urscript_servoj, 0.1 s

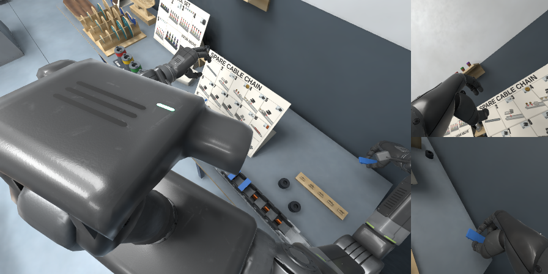R joints 28 40 10 89 46 -89 -18, 495 -462 167, -3 -2 -100, 98 19 -3, 8, tips 15 30 124, 16 61 125, 7 45 63, -10 42 56, -22 42 51. L joints 27 57 -23 138 18 -54 50, 470 198 337, 68 -19 -71, -68 19 -71, 41, tips 15 -19 124, 24 -75 125, 6 -74 125, -10 -40 66, -22 -39 59. Torso joints 398. Base. Camera 14 -88 817, 39 26 -88, 49 -87 -3
servoj([0.4816, 0.6956, 0.1713, 1.5514, 0.8029, -1.5578, -0.3142]) # right
rq_move(234) # right
set_thumb([0.015, 0.030, 0.124]) # right
set_index([0.016, 0.061, 0.125]) # right
set_middle([0.007, 0.045, 0.063]) # right
set_ring([-0.010, 0.042, 0.056]) # right
set_little([-0.022, 0.042, 0.051]) # right
servoj([0.4734, 1.0007, -0.4094, 2.4057, 0.3142, -0.9399, 0.8710]) # left
rq_move(147) # left
set_thumb([0.015, -0.019, 0.124]) # left
set_index([0.024, -0.075, 0.125]) # left
set_middle([0.006, -0.074, 0.125]) # left
set_ring([-0.010, -0.040, 0.066]) # left
set_little([-0.022, -0.039, 0.059]) # left
set_torso([0.398])
set_base([0.000, 0.000, 0.0000])

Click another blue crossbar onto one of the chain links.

servoj([0.4712, 0.7017, 0.1637, 1.6963, 0.9027, -1.6834, -0.3202]) # right
rq_move(255) # right
set_thumb([0.017, 0.050, 0.118]) # right
set_index([0.019, 0.042, 0.119]) # right
set_ring([-0.010, 0.041, 0.057]) # right
rq_move(146) # left
set_thumb([0.015, -0.018, 0.124]) # left
set_middle([0.006, -0.075, 0.125]) # left
set_ring([-0.010, -0.040, 0.065]) # left
set_little([-0.022, -0.039, 0.060]) # left
set_base([0.000, 0.000, -0.0001])
